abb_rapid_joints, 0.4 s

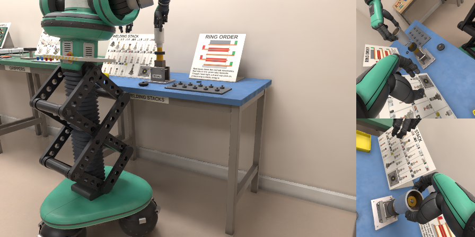R joints 121 47 -103 112 100 -52 11, 472 -44 1046, 0 0 -100, 58 81 0, 47, tips 15 12 124, 24 75 125, 6 74 125, -10 42 57, -22 41 52. L joints 74 61 -49 101 113 -90 -50, 455 216 1040, 0 0 -100, 0 100 0, 36, tips 15 -21 124, 24 -73 126, 6 -72 125, -10 -40 66, -21 -39 60. Torso joints 241. Base. Camera -790 -1147 1049, 76 58 -30, 61 -79 -1
T_ROB_R: MoveAbsJ [121.1,47.4,-102.7,112.4,100.3,-52.4,10.7], vmax, fine, tool0;
T_ROB_R: g_MoveTo 47.3;
T_ROB_R: Set_thumb [14.8,12.3,124.5];
T_ROB_R: Set_index [23.7,75.0,125.3];
T_ROB_R: Set_middle [6.1,74.3,125.5];
T_ROB_R: Set_ring [-10.3,41.6,56.9];
T_ROB_R: Set_little [-21.6,41.2,51.8];
T_ROB_L: MoveAbsJ [74.4,61.3,-48.7,100.6,112.7,-89.8,-50.1], vmax, fine, tool0;
T_ROB_L: g_MoveTo 36.1;
T_ROB_L: Set_thumb [14.7,-21.2,124.3];
T_ROB_L: Set_index [23.6,-72.6,125.9];
T_ROB_L: Set_middle [5.8,-72.0,125.2];
T_ROB_L: Set_ring [-9.8,-40.3,65.7];
T_ROB_L: Set_little [-21.1,-38.6,59.6];
Set_torso [240.5];
Set_base [0.0,0.0,0.0];

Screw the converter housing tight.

T_ROB_R: MoveAbsJ [131.3,38.1,-109.8,119.4,77.5,-67.9,77.0], vmax, fine, tool0;
T_ROB_R: g_MoveTo 32.4;
T_ROB_R: Set_thumb [16.2,23.7,123.5];
T_ROB_R: Set_index [23.2,69.5,124.5];
T_ROB_R: Set_middle [6.0,68.3,124.0];
T_ROB_R: Set_ring [-10.2,42.5,56.1];
T_ROB_R: Set_little [-21.3,41.6,51.3];
T_ROB_L: MoveAbsJ [74.5,61.3,-48.6,100.7,112.7,-89.8,-50.1], vmax, fine, tool0;
T_ROB_L: g_MoveTo 36.0;
T_ROB_L: Set_thumb [14.6,-21.0,124.3];
T_ROB_L: Set_ring [-9.9,-40.4,65.6];
T_ROB_L: Set_little [-20.9,-38.6,59.6];
Set_base [0.0,0.1,0.0];
